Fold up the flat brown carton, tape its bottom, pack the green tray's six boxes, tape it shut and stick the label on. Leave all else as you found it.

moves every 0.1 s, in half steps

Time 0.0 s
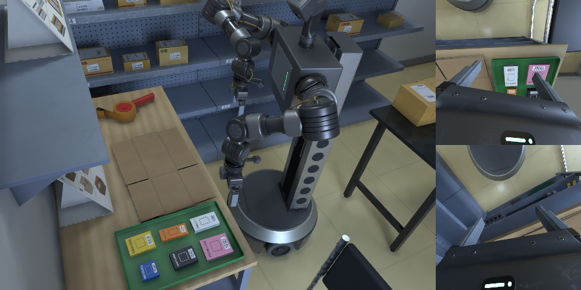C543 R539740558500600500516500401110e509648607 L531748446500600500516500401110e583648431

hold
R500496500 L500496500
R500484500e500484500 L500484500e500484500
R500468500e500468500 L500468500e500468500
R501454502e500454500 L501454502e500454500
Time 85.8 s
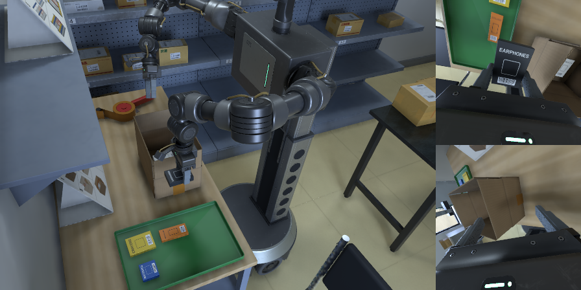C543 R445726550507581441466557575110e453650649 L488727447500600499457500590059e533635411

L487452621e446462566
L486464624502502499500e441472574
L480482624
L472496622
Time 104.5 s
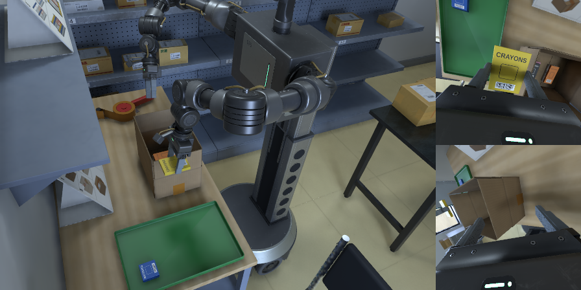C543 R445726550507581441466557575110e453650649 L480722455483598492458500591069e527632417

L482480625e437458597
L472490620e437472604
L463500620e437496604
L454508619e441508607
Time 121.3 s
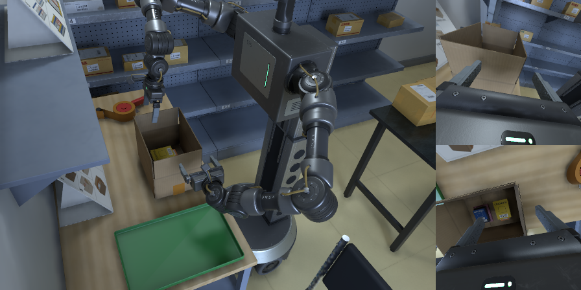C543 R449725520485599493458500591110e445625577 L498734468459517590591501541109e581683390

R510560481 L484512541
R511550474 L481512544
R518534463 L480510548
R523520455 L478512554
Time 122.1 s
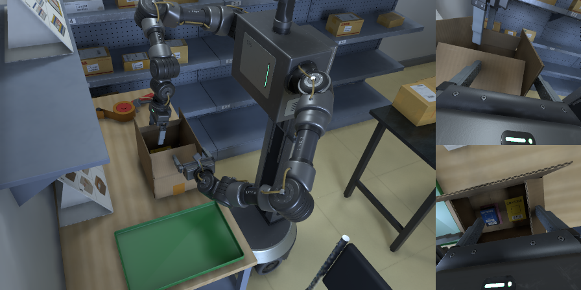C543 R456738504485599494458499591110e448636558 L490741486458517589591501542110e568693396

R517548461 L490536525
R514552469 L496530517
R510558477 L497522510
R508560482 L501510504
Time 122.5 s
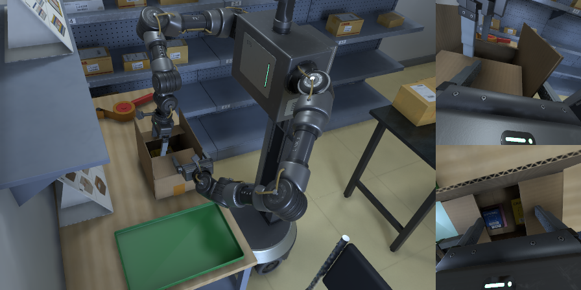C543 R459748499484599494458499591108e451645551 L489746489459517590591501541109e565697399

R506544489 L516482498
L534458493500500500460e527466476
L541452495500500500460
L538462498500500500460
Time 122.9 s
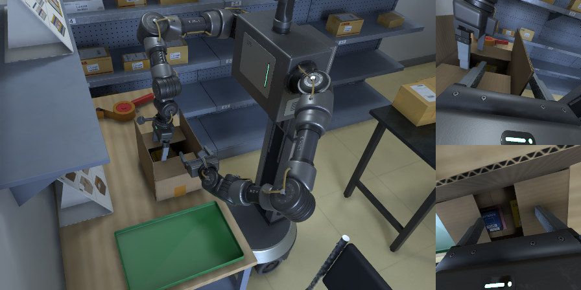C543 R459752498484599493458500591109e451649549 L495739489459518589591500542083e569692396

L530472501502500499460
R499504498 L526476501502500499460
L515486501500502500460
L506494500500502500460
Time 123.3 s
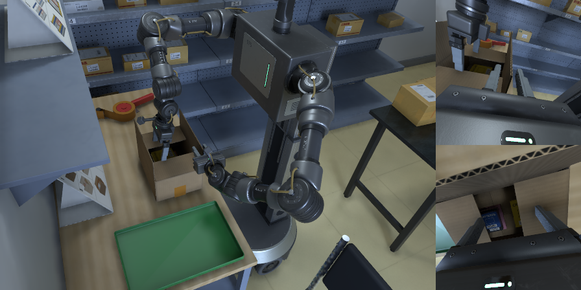C543 R459752498485599493458500591109e451649549 L499736489459518590591500541025e573690394

L500500500500500500468
L497502499503500497500
L489504494509500479500
L477506490518502459500
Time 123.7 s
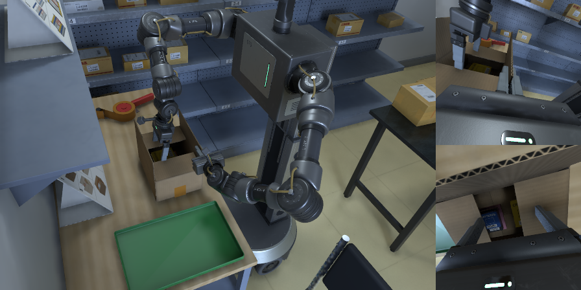C543 R459752498485599493458500591109e451649549 L498736488460517590590490542003e573690394

L471510486525502447500
L469512486524500446500
L470516488525500443500
L472520487525500443500
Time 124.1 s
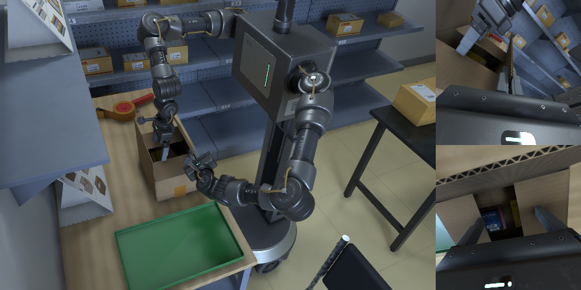C543 R459752498485599493458500591109e451649549 L493737485467515593579451537003e568692396

L472522489525500443500
R499500498 L475526490526500445500
R499488498 L477528492525500443500
R499472496 L480530493525500443500
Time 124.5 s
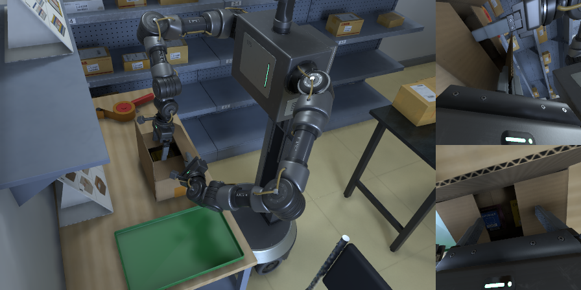C543 R460750498485599493458500591110e451648549 L488742483472511595555420525003e564696399

R497446493 L483532496526500445500
R495422487e510438503 L486530497522500451500
R487400477 L491520499515500466500
R476392466 L496512500506500483500
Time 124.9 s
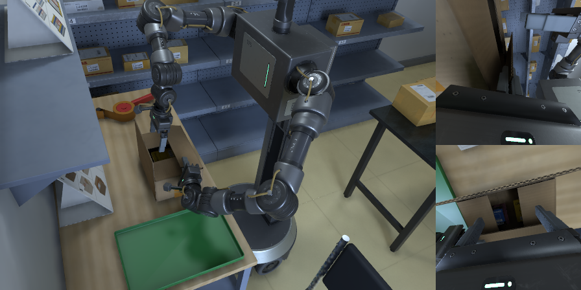C543 R458734494485599493458500591110e452637550 L486746482474506596530405514003e561702403

R454408447
R435438433 L499504503501500497500
R432490436
R447534452
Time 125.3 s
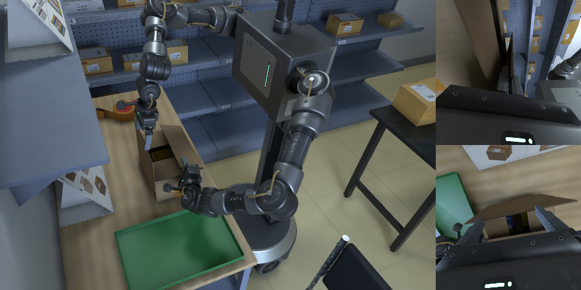C543 R448724483485599493459500591110e457632545 L486747482474506596529405513003e561703404

R486558482 L499502503
R520552507
R548542524
R558532529e494504507
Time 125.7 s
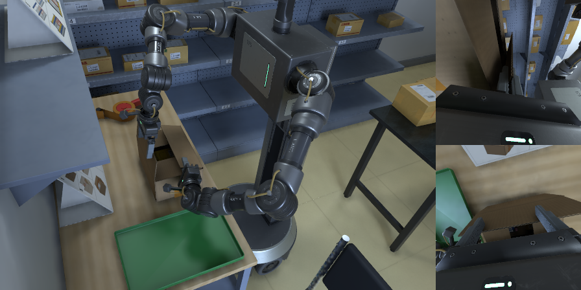C543 R450734483485599493459500591110e457638543 L486747482474506596528405513003e561703404

R562536527e495510504
R560546526
R549554522
R537554518502500499500
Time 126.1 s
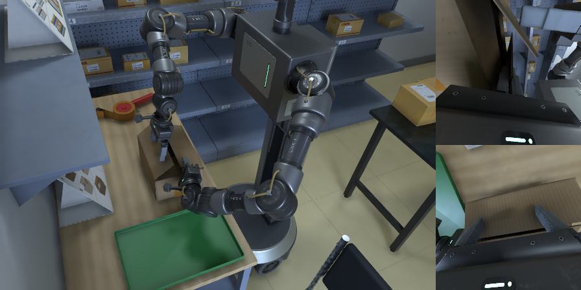C543 R460742487484598492459500591110e456642543 L486747483475506597528405513003e560703404

R524542512
R516526507
R508512503
hold
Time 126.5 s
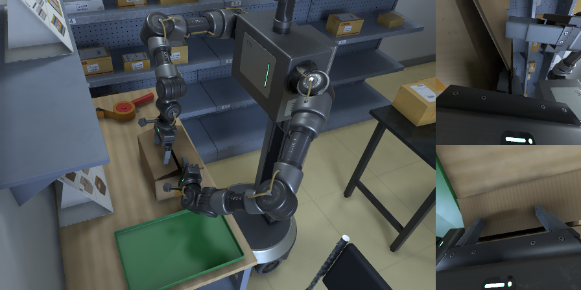C543 R463746488484598493459500591110e456645542 L486747483475505597528405513003e560703404

hold
R497490499 L499498496498498505527
R493474492 L503494497494498513500
R483450485 L509488495491500521500
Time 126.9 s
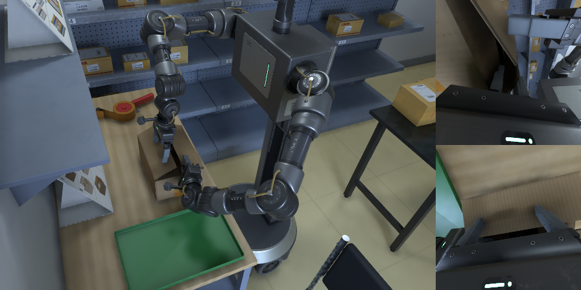C543 R461743488484598493459500591110e456644542 L486745483474506596534407515026e561702403

R476436483500500500460 L512486493487500528521
R463422497498500501460 L515486490483500534500e514470480
R450422521494498502460 L518486491481500540500e515466477
R449444561488496507500 L517482500482500541500e515466479
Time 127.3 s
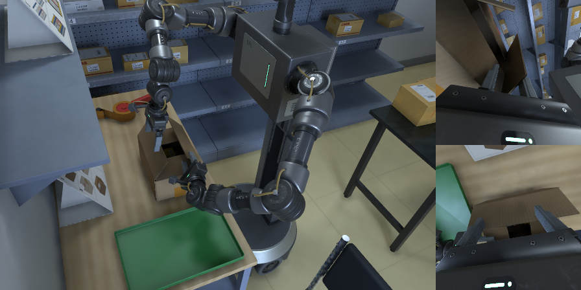C543 R454728488483598490458502591100e455634547 L490742481472511595555420525040e564697399

R456476597480492510460e447470624 L516482507482500541500e515476483
R461496616476492511467 L516480509482500541500
R465506621478492511500 L517482504485500538500
R467514618480494510500 L521490477490500523500
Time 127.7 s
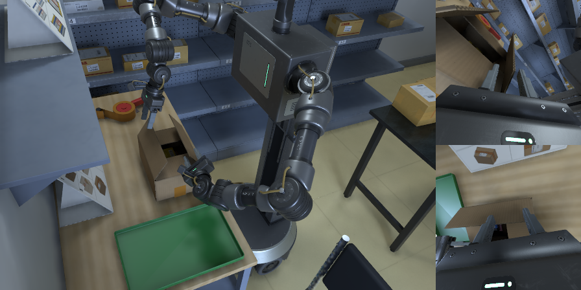C543 R446727511476594474453512587060e444631574 L493739482469514594574441533040e567692396

R468520617482494509500 L525496449495500510540
R468522617484494508500e483540665 L523496437501500508540
R468526617484494508500e499546668 L514492447503498514540
R471530619487496510500 L497486460503496525540
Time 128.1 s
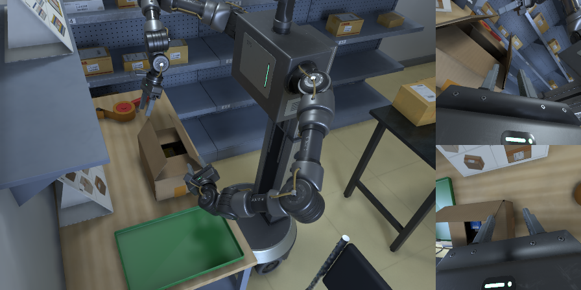C543 R439732534472588463448519584060e440638607 L497738471467511594578447534040e574689393

R471536619487496511500 L482480470503494535540
R471540619489496511500 L472476479504494543540
R472542616490496513500 L469474482506494547540
R476544615491496516500 L467472483507492551540
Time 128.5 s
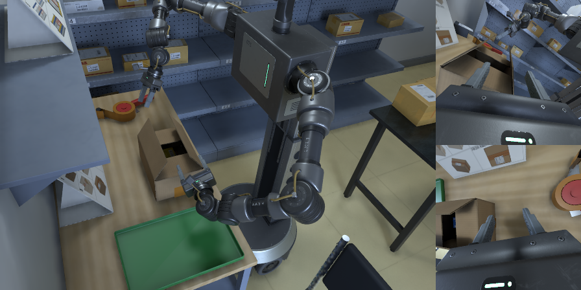C543 R434740558466583456445521581060e449653642 L491733466461498592589472537083e575692394

R478546614491496521500 L470472484506492549534
R478548614492496523500 L470476490507492545500
R478550614490496525500 L468480502506494538500
R480552613489496528500 L468492523504496526500
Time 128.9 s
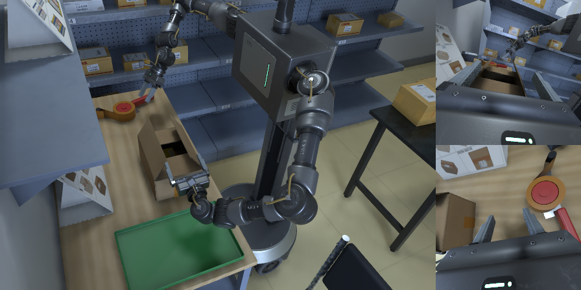C543 R429750581455574450440516578060e469664667 L485728465460483590592497540110e573699398

R480552613489496532500 L471500541502498512500
R480550613489496537500 L481504535501498504500
R480548613487496539500 L493502516
R479542607486494542500
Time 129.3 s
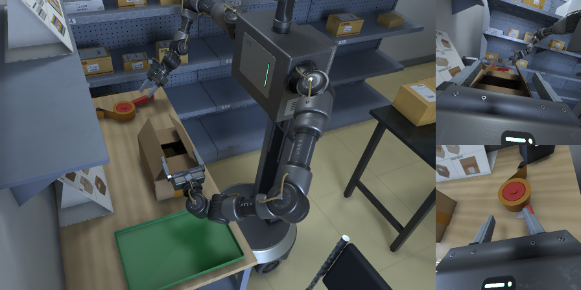C543 R425759604440557444435507576060e480667675 L482728471460481590591500541110e569702401

R484534592487494539500e493548488
R490522562489494528500e496546489
R497514531493498516500e500532494
R497504508
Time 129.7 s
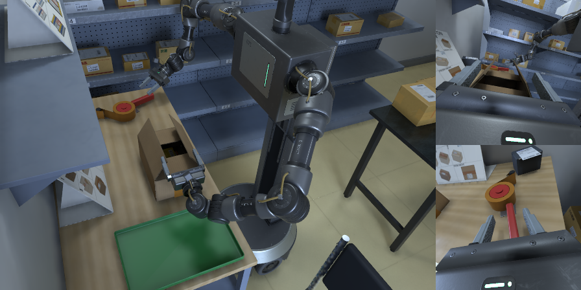C543 R423763616434543439432500574060e480674674 L482729471460481590591500541110e569702401

hold
hold
R501502497 L500500500
hold
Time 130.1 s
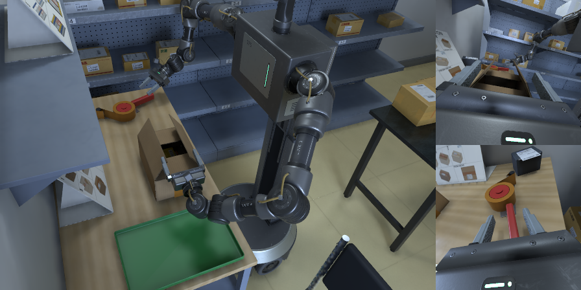C543 R423763615433542439433500574060e480675674 L482729471460481590591500541110e569702401

R497512497 L499512503500500500490
R490528491500498500500 L499534503
R484542487 L497552503500502500475
R484544487 L497558503
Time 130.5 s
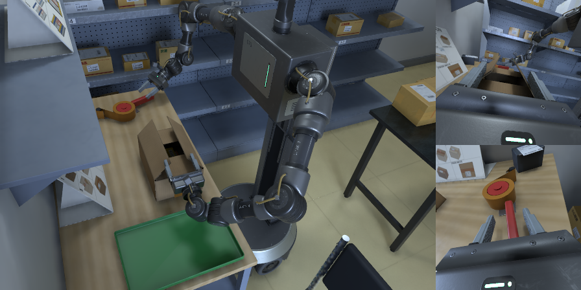C543 R421769614434542438432500573060e477680671 L482735471461481590592501540085e567705403

R485540489 L497556503
R490534491500500500500 L501552502
R493528492 L502548499
R493524494 L502546499
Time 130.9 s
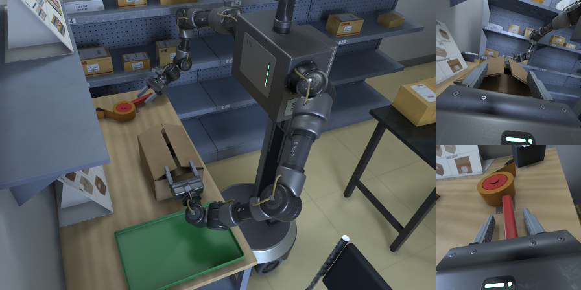C543 R419776612434542438432500573060e475686666 L482743471461480590592501540084e565711407

R493520494 L500542496
R496516495 L502540495499500496500
R497512499500500500460 L504534494
R499506498500500500460 L504524494
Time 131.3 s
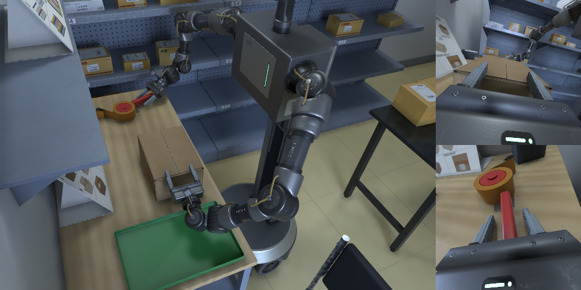C543 R418779612434542438432500573053e474690664 L482748471461480590592500540084e564714410

R499502498500500500460
R499500498500500500460
R499500498500500500468
R499498498
hold
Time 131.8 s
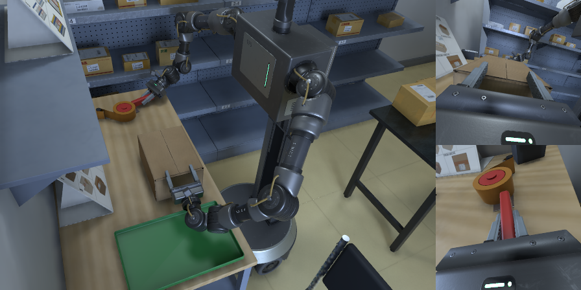C543 R418779612434542438432500573022e474690664 L482748471461480590592500540084e564714410

hold
R506480498501500497500
R519446499500498496500
R527416481498496488500
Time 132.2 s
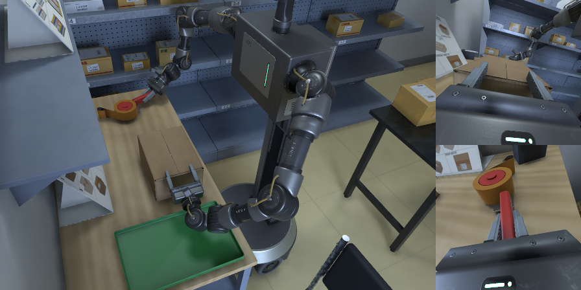C543 R421773612436546438431501572022e475684667 L482748471461480590592500540084e565714410

R528402446493492477500
R528398412491490467500
R530400396490488463500
R531404391491488465500
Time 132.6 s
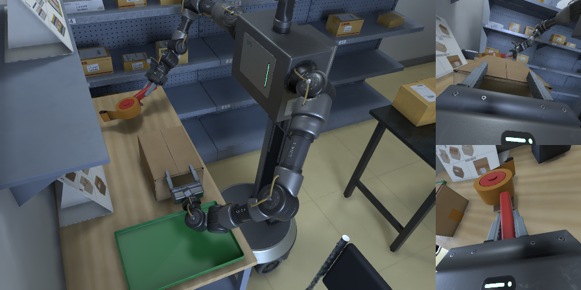C543 R427755596453558433429520568022e481668676 L482748471461480590592500540084e564714410

R529406388491490465500
R529408388492492469500
R529412388493492471500
R530410385495490470500
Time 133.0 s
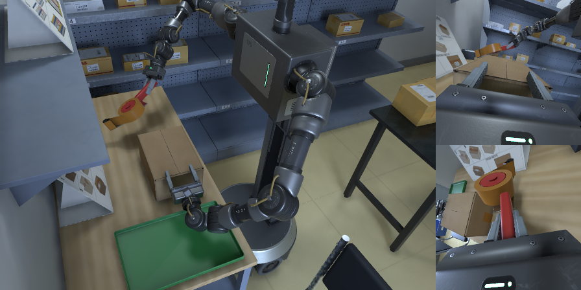C543 R434738574471566430432537563022e479664675 L482748471461480590592500540084e564714410

R533412386495490470500
R536414387498490473500
R540414388498490473500
R540416388500492472500e419474418
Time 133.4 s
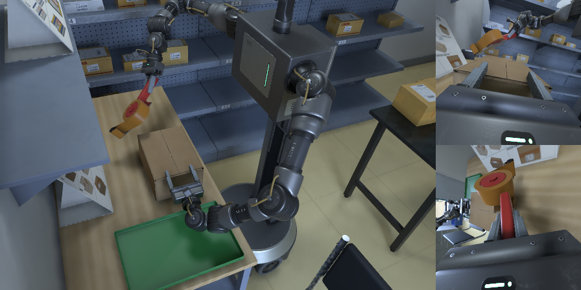C543 R442721553489571430437549560022e465663663 L482748471461480590592500540084e565714410

R543418389502492471500e419464407
R545420390504490473500e423456395 Le500498500
R548422391507490474500e432450387
R550424391511492472500
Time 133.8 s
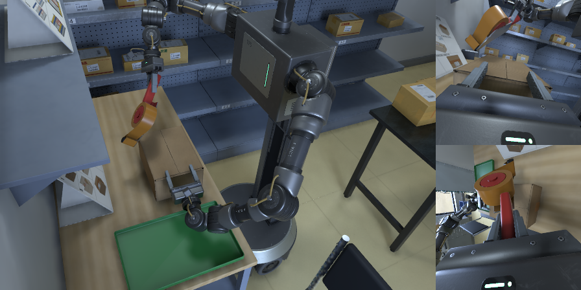C543 R451706532508576436444557560022e449654641 L482748471461480590592500540084e564714410

R552428392513492473500
R554430391517492472500
R557434392521492472500
R558438389525492471500
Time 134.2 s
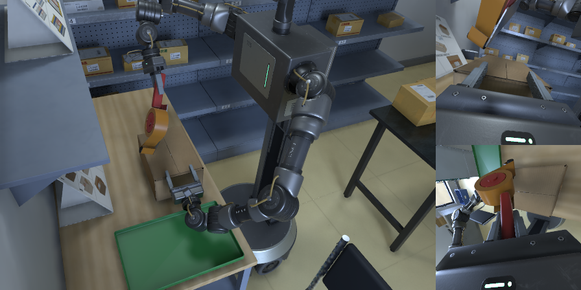C543 R462693511528582450452557567022e440641612 L482748471461480590592500540084e565715410

R559444387528494472500e503440336
R561454386535496474500e522438324
R563462387542496475500e548430310
R559476393543498477500e569442314
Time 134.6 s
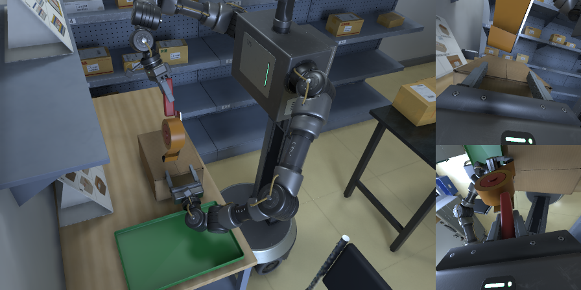C543 R475684489545586476459544580022e445628575 L482748471461480590592500540084e564714410

R548488404536500482500e580458336
R535504424525502488500
R521516449
R511520472502502499500
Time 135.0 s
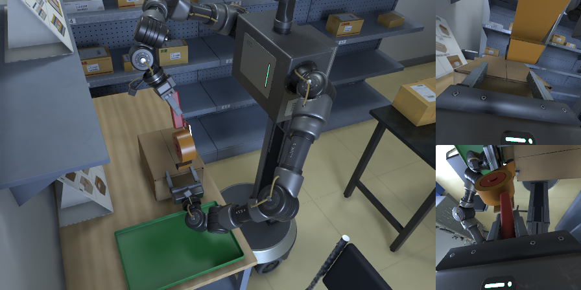C543 R482686476551585489462534586022e459623548 L482748471461480590592500540084e564714410

R502514489
R500506494
hold
hold
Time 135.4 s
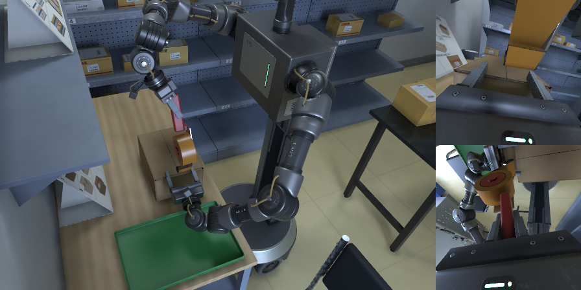C543 R483688475551586489462533586022e459624546 L482748471461480590592500540084e564714410

R497498499497500497500
hold
hold
hold
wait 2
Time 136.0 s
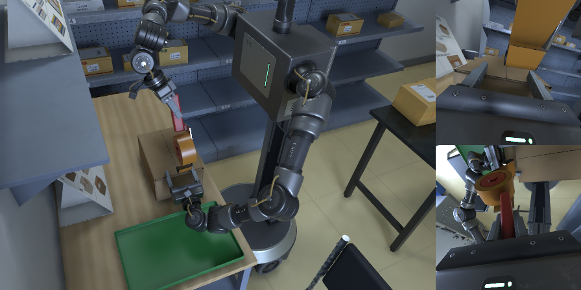C543 R483687475551585488462534586022e459625547 L482748471461480590592500540084e564714410

R499498496
hold
hold
hold
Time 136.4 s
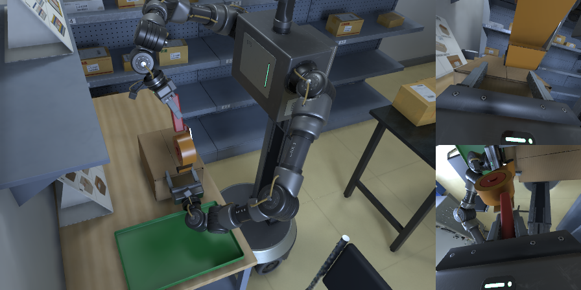C543 R483687474551585488462534586022e459625546 L482748471461480590592500540084e564714410

R501512487498502505500
R503530480499502509500
R505548479
R502556484501500502500
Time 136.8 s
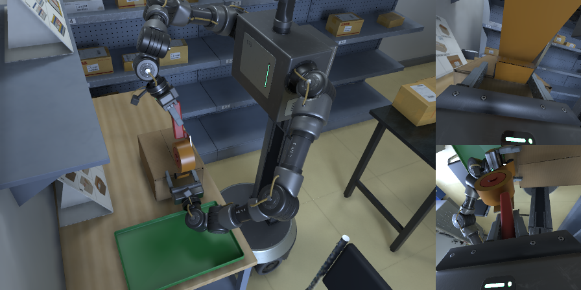C543 R483694471547587488462533586022e460627544 L482748471461480590592500540084e564714410

R503560490503500501500
R502558493
R500558494503500501500
R500554494503500501500
